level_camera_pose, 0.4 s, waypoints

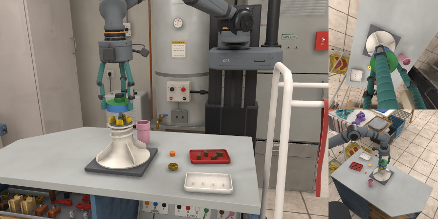R -149 234 893, 0 100 0, -77 0 63, 84. Camera 436, -1 28 96, 100 2 0
R463558473500600500423500563084

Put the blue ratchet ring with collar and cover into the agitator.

R463561473500600500423500563079
